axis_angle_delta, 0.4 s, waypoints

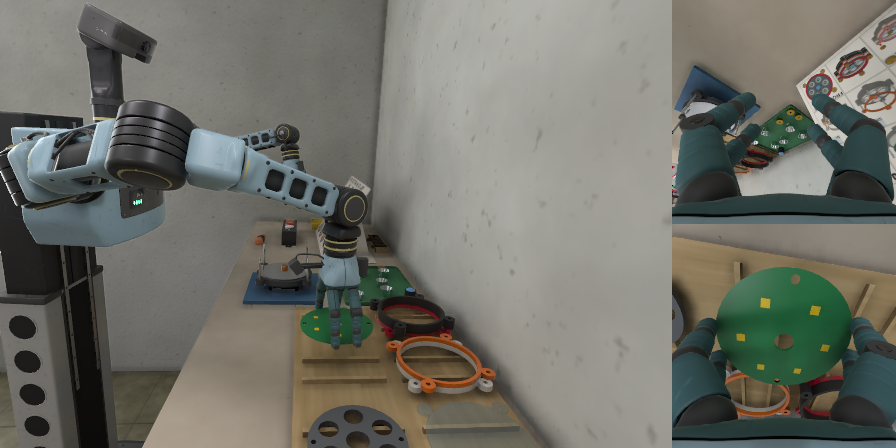R 564 -215 90, 1 0 -100, -23 97 0, 112, tips 19 -70 128, 19 71 128, -19 71 128, -19 -71 128. L 435 409 213, 20 -17 -97, 66 75 0, 53, tips 18 35 131, 19 -35 131, -19 -34 131, -19 34 131. Base. Camera 535 -846 422, 3 97 -23, 100 -2 5

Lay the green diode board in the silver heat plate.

right position: -4.5 11.3 4.3; rotation: 0.36 0.54 0.76 0.7; gripper: 11.1; thumb: 0.0 1.0 0.4; index: 0.0 -1.8 0.6; middle: 0.0 -1.6 0.6; ring: 0.0 1.6 0.6
left position: 0.0 0.1 -0.1; gripper: 5.3; thumb: 0.0 0.0 0.0; middle: 0.0 0.0 0.0; ring: 0.0 -0.1 0.0
base: 0.0 0.0 0.0
